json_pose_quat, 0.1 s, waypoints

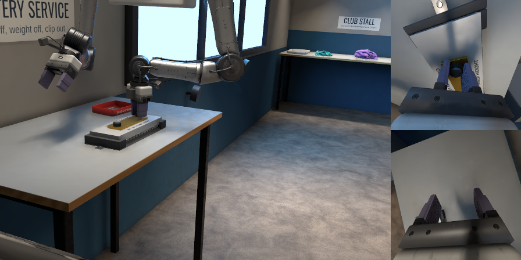R 437 -159 192, 63 -14 -76, -22 -97 0, 70. L 187 30 68, 0 0 -100, 54 84 0, 26. Base. Camera 1587 646 442, -93 -26 -27, -29 96 5
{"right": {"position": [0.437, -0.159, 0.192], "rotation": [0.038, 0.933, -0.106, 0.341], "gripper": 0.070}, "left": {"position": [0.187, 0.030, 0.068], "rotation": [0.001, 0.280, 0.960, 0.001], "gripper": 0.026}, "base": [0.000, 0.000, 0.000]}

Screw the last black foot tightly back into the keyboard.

{"right": {"position": [0.437, -0.160, 0.192]}, "left": {"position": [0.187, 0.028, 0.067], "rotation": [0.001, 0.602, 0.798, 0.001], "gripper": 0.000}}
